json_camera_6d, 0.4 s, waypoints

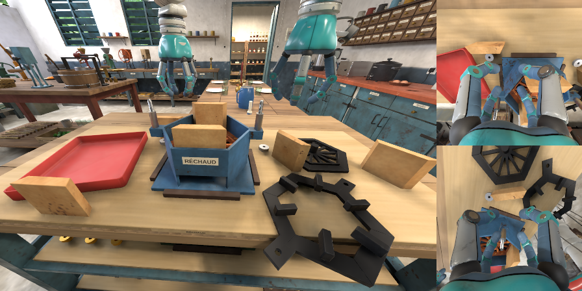R 163 -105 308, 0 85 53, -45 48 -76, 48, tips 0 -31 123, 31 0 123, 0 31 123, -31 0 123. L -109 -158 418, -1 85 53, 75 -34 57, 46, tips 0 30 123, 30 0 123, 0 -29 123, -29 0 122. Base. Head 6 32. Camera 270, 0 -85 -52
{"right": {"position": [0.163, -0.105, 0.308], "rotation": [0.895, 0.234, -0.381, -0.447, 0.476, -0.758], "gripper": 0.048, "thumb": [0.000, -0.031, 0.123], "index": [0.031, 0.000, 0.123], "middle": [0.000, 0.031, 0.123], "ring": [-0.031, 0.000, 0.123]}, "left": {"position": [-0.109, -0.158, 0.418], "rotation": [-0.663, -0.402, 0.631, 0.749, -0.343, 0.567], "gripper": 0.046, "thumb": [0.000, 0.030, 0.123], "index": [0.030, 0.000, 0.123], "middle": [0.000, -0.029, 0.123], "ring": [-0.029, 0.000, 0.122]}, "base": [0.000, 0.000, 0.000], "head": [0.100, 0.551]}

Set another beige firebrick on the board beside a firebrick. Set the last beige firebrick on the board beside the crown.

{"right": {"position": [0.083, -0.114, 0.266], "rotation": [0.814, 0.303, -0.495, -0.580, 0.434, -0.689], "gripper": 0.049, "thumb": [0.000, -0.031, 0.123], "index": [0.030, 0.000, 0.123], "middle": [0.000, 0.030, 0.122], "ring": [-0.031, 0.000, 0.123]}, "left": {"position": [-0.034, -0.148, 0.379], "rotation": [-0.656, -0.404, 0.637, 0.754, -0.339, 0.562], "gripper": 0.049, "thumb": [0.000, 0.031, 0.123], "index": [0.030, 0.000, 0.123], "middle": [0.000, -0.031, 0.123], "ring": [-0.030, 0.000, 0.123]}, "base": [0.000, 0.000, 0.000], "head": [0.100, 0.551]}
